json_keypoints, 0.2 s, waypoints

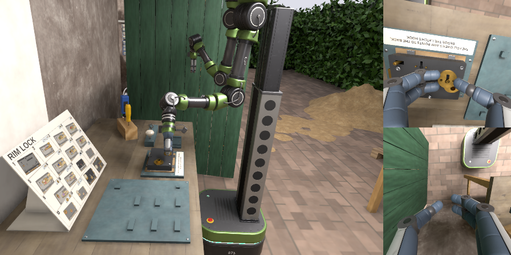R 325 -469 303, -1 0 -100, -8 100 0, 16, tips 0 -17 146, 12 16 147, -12 16 146. L 423 477 73, -1 5 -100, -8 100 5, 22, tips 0 19 128, 12 -20 130, -12 -20 131. Base. Camera 339 1507 616, -2 -93 -37, -100 -1 6
{"right": {"points": [325.4, -468.8, 423.0, 326.1, -486.5, 303.0, 323.2, -451.0, 303.0], "thumb": [0.0, -17.0, 145.5], "index": [11.5, 15.8, 147.1], "middle": [-11.5, 15.8, 146.5]}, "left": {"points": [423.4, 470.8, 192.9, 421.1, 497.5, 74.1, 424.3, 455.6, 72.0], "thumb": [0.0, 19.2, 128.4], "index": [11.5, -19.9, 130.4], "middle": [-11.5, -19.9, 130.6]}, "base": [0.0, 0.0, 0.000]}

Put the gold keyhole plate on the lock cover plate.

{"right": {"points": [325.3, -469.0, 423.0, 326.0, -486.5, 303.0, 323.2, -451.1, 303.1], "thumb": [0.0, -16.9, 145.5], "index": [11.5, 15.7, 147.1], "middle": [-11.5, 15.0, 146.4]}, "left": {"points": [420.9, 424.1, 185.8, 420.2, 442.7, 66.4, 421.3, 415.5, 65.3], "thumb": [0.0, 16.3, 127.1], "index": [11.5, -17.2, 129.3], "middle": [-11.5, -17.7, 129.9]}, "base": [-0.1, 0.0, 0.000]}
